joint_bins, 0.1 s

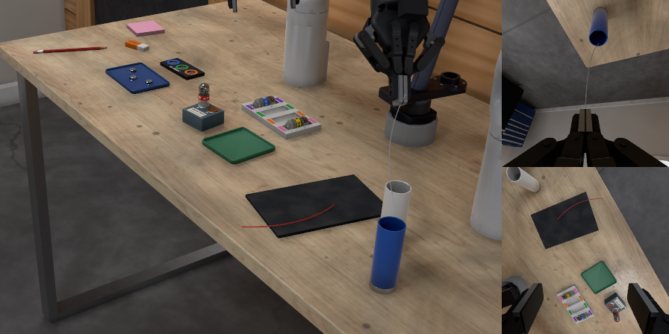R joints 53 23 11 73 -11 81 25, 376 53 334, -5 12 -99, 92 -39 -9, 85. L joints 25 -5 -8 123 36 73 55, 330 359 308, 24 54 -81, -96 25 -12, 0. Camera 963 1149 731, -41 -77 -49, -89 45 4

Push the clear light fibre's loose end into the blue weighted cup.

128 128 128 128 128 128 128 255 128 128 128 128 128 128 128 1
